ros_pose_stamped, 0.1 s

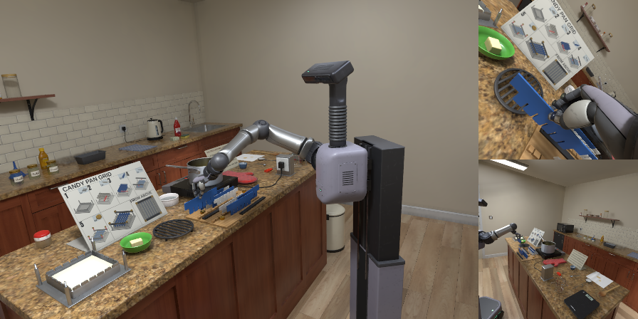R 602 -153 159, 10 -9 -99, 75 -64 13, 0, tips 12 35 104, 20 44 105, 4 45 105, -8 36 47. Base. Camera 513 1177 657, -7 -96 -26, -99 9 -8
pose: {position: {x: 0.6017, y: -0.1528, z: 0.1586}, orientation: {x: 0.906, y: 0.419, z: 0.027, w: 0.061}}
gripper: {position: 0.0000}
thumb: {thumb_x: 0.0120, thumb_y: 0.0352, thumb_z: 0.1040}
index: {index_x: 0.0201, index_y: 0.0444, index_z: 0.1052}
middle: {middle_x: 0.0038, middle_y: 0.0449, middle_z: 0.1046}
ring: {ring_x: -0.0083, ring_y: 0.0360, ring_z: 0.0465}
base: {forward: 0.0000, left: 0.0000, turn_left: 0.000}

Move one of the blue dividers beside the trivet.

pose: {position: {x: 0.6309, y: -0.0992, z: 0.1504}, orientation: {x: 0.905, y: 0.421, z: 0.029, w: 0.061}}
thumb: {thumb_x: 0.0170, thumb_y: 0.0652, thumb_z: 0.0869}
index: {index_x: 0.0162, index_y: 0.0289, index_z: 0.0977}
middle: {middle_x: 0.0043, middle_y: 0.0312, middle_z: 0.0964}
ring: {ring_x: -0.0083, ring_y: 0.0355, ring_z: 0.0469}
base: {forward: 0.0000, left: 0.0001, turn_left: 0.000}
